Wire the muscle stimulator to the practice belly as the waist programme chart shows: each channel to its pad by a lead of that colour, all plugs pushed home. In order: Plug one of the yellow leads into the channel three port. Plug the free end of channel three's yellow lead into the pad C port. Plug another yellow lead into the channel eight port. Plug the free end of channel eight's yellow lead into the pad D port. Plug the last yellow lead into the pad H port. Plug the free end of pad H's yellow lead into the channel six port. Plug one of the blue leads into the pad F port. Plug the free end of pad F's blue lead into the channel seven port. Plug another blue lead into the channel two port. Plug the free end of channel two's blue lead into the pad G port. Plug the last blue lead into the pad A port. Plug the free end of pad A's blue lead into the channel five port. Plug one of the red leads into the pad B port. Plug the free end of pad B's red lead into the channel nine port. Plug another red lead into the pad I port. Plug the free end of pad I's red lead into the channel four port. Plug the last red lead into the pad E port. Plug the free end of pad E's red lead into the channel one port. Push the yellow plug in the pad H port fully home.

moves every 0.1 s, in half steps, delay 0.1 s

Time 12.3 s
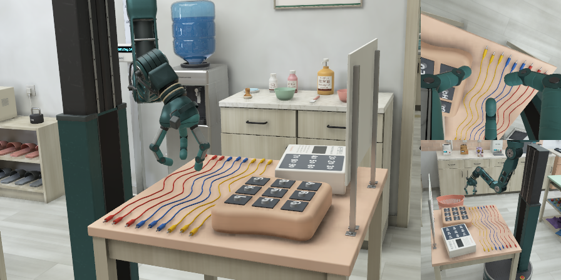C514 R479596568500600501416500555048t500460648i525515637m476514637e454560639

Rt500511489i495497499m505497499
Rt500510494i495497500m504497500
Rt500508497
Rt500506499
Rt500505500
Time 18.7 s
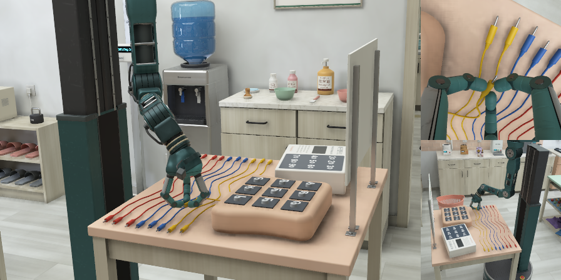C514 R480633593500600501414499551013t500484636i513507635m487507635e449564666

R511496583498490499500i499497499m500498499
R508498583500492500500i499497499m500498500
R506504579500492500500i499497499m500498500
R506514565500490500500i499497499m500498500
R505522545500490500500i499497499m501498499
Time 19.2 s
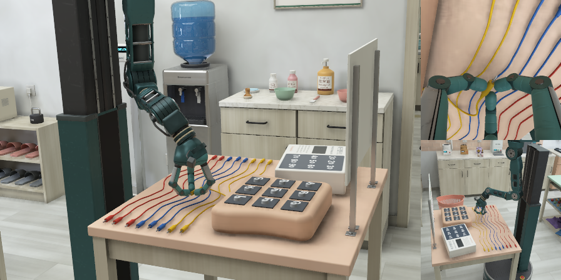C514 R483633616500600500409500542013t500484636i513507636m487507636e441561682

R504528522i499497499m501498499
R503530507i499497499m501498499
R503526499i499497498m500498499
R501520498i499497498m500498499
R500514500i499497499m500498500
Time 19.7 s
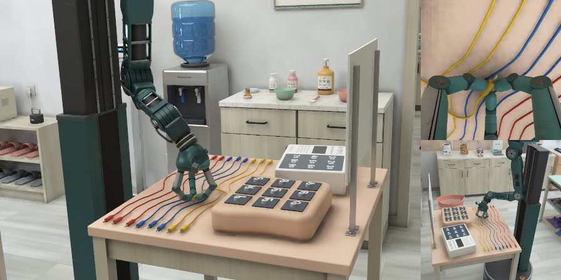C514 R483640618499600500408500540013t500484636i513507636m487507635e441561682

R500510500t500503498i499498499m500498499
R499506502t500501499i500499500m500499500
Rt500499500i501500500m499500500
Rt500498500i501501500m499501500
Rt500498501i502501500m498501500
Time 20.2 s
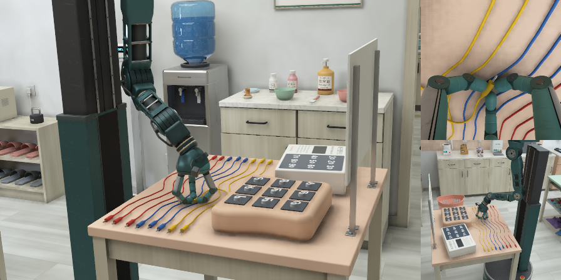C514 R483641618500600500408500540014t500484635i513508636m487508636e441562682

R500502500t500497501i502501500m497501500
Rt500496501i503502500m497502500
hold
R500500500t500496502i501501500
R501490498t500496502
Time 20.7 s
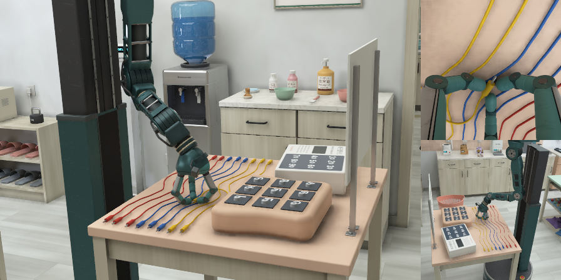C514 R483641618500600500408500540021t500481635i516510636m484509635e441562682

R501476498
R500456500t500499501
R499446502t500501500
R499462502i501500501m500500501
R500486500
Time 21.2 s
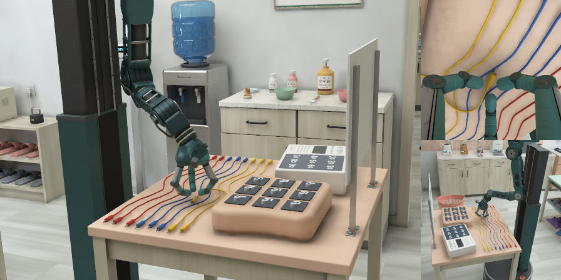C514 R483632618500600499408500540023t500479637i517510636m483510635e440561684

Rt500501500m499500501
hold
hold
hold
R500476500t500501499i498499499m502499499
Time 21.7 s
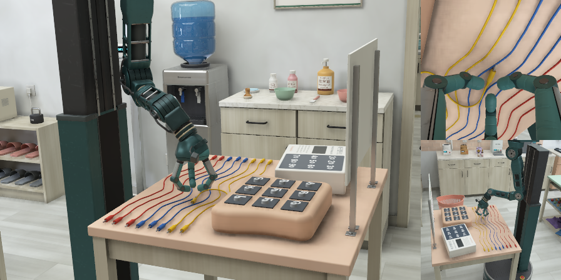C514 R483632618500600500408500540023t500480637i517510636m483510636e440561684

R500448500t500503498i496497497m504497497
R501422498t500501499i498499499m502499499
R501404498t500503499i497498498m503498498
R500394500t500500501i502501502m498501502
R500396500
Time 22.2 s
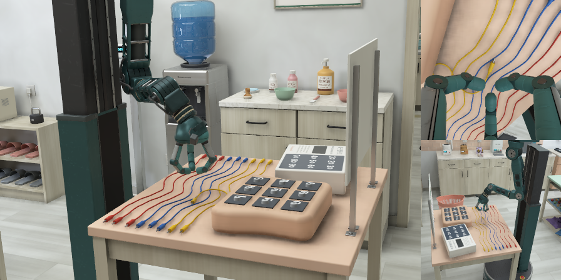C514 R483613618500600499408500540017t500482635i514508635m486508635e439561685

R500412500m498501502
R499436502
R500464500
hold
hold
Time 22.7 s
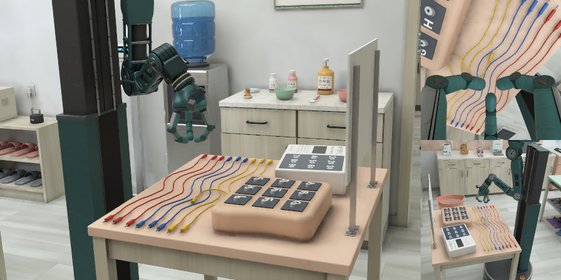C514 R483596618500600499408500540020t500482636i516509636m484509637e441562682

hold
Rt500497503i502501503m498501503
Rt500483512i514508512m486508512
Rt500460518i535520518m465520518
Rt500450515i547527514m453527514
Rt500456505i544526504m456526504
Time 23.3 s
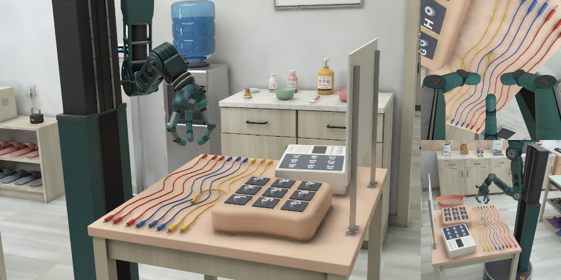C514 R483596618500600500408500540069t500456652i537521652m463521652e441562681

Rt500474499
Rt500486497i512507497
Rt500492499i504502499
Rt500493499
Rt500503500i499499500m501499500
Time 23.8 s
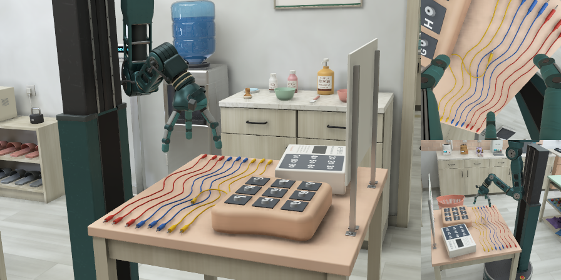C514 R483596618500600500408500540148t500416653i573542653m427542652e441562681

Rt500515500i493496500m506496500
Rt500513500i490494500m511494500
Rt500509499i491495500m510494500
Rt500505499i491495499m510494499
Rt500504500i491495500m510494500
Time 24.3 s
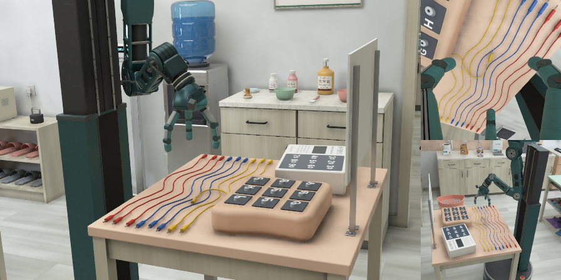C514 R483596618500600500408500540125t500430653i562536653m438536653e441562681

Rt500504500i490495500m510494500
Rt500505500i490494500m511494500
Rt500507500i490494500m510494500
Rt500508500i490494500m510494500
Rt500508500i490494500m511494500
